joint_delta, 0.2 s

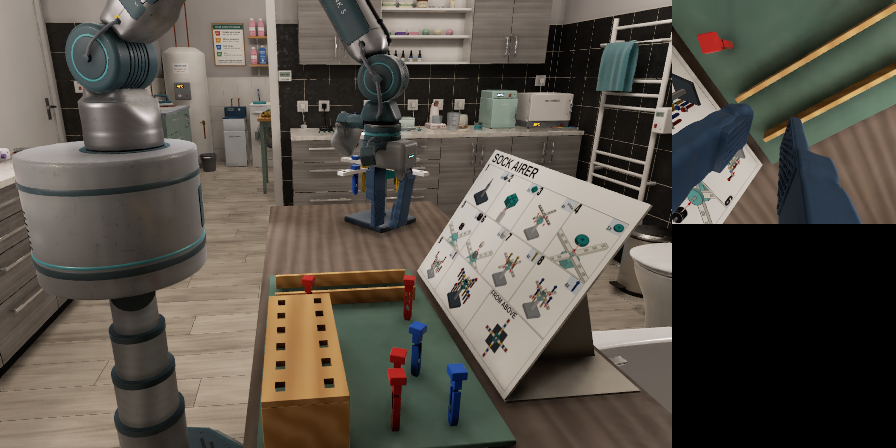R joints 44 44 104 2 31 -68, 422 -375 158, 1 2 -100, -37 93 1, 28. Torso joints 337. Base. Camera -20 -1060 413, 43 85 -31, 89 -46 -1

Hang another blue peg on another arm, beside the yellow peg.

R556533449485511446500 B500500500
